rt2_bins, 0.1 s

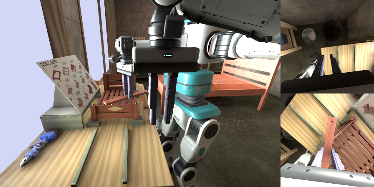R 400 0 169, -1 0 -100, 33 -94 0, 31. L 419 380 254, 0 0 -100, 97 -25 0, 24. Base. Camera 561 625 425, -32 -88 -36, -94 34 1

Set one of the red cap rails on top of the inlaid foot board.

0 139 125 127 128 128 106 212 128 128 128 128 128 128 208 128 128 128
